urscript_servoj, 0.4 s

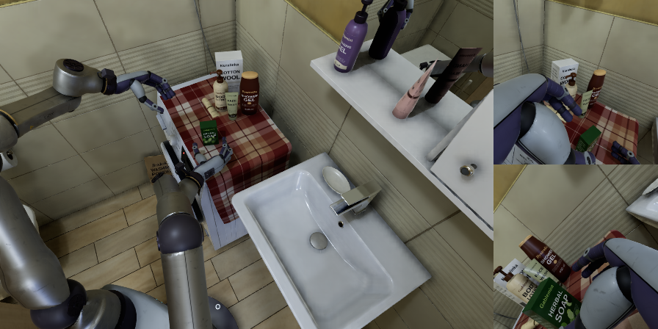R joints -46 71 76 54 -60 38, 639 212 79, 75 65 -16, 65 -76 -1, 92, tips 16 -3 137, 28 106 138, 5 106 138, -17 106 133. L joints 25 18 87 -136 -42 152, 596 334 264, 18 -69 -70, -97 -25 0, 56, tips 16 -15 137, 26 -87 138, 5 -88 138, -15 -88 134. Camera 185 -204 863, 48 27 -84, 51 -86 1
servoj([-0.8021, 1.2441, 1.3282, 0.9451, -1.0492, 0.6658]) # right
rq_move(32) # right
set_thumb([0.016, -0.003, 0.137]) # right
set_index([0.028, 0.106, 0.138]) # right
set_middle([0.005, 0.106, 0.138]) # right
set_ring([-0.017, 0.106, 0.133]) # right
servoj([0.4330, 0.3171, 1.5214, -2.3813, -0.7414, 2.6598]) # left
rq_move(120) # left
set_thumb([0.016, -0.015, 0.137]) # left
set_index([0.026, -0.087, 0.138]) # left
set_middle([0.005, -0.088, 0.138]) # left
set_ring([-0.015, -0.088, 0.134]) # left

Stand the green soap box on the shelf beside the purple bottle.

servoj([-0.7765, 1.3747, 1.0513, 0.9968, -0.9531, 0.5324]) # right
rq_move(58) # right
set_thumb([0.016, 0.005, 0.137]) # right
set_index([0.027, 0.099, 0.138]) # right
set_middle([0.005, 0.102, 0.137]) # right
set_ring([-0.016, 0.101, 0.133]) # right
set_thumb([0.017, -0.015, 0.137]) # left
